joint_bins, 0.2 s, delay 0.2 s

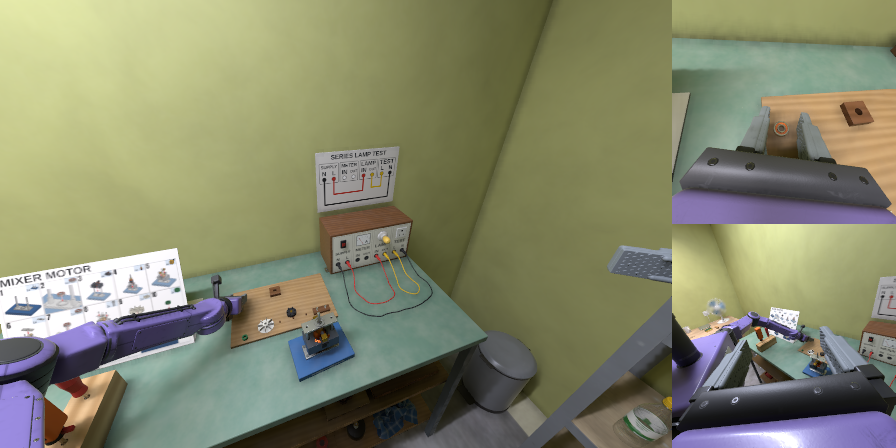R joints 141 101 83 127 146 69 -58, 322 -211 1365, 21 98 -7, 98 -21 1, 94. L joints 89 67 56 85 5 31 91, 642 495 856, 79 21 -57, 26 -97 0, 39. Torso joints 767. Base. Camera 139 20 1509, 85 19 -50, 22 -98 0

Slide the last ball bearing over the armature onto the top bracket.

128 128 128 128 128 128 128 255 127 127 128 127 128 127 129 0 128 128 128 128
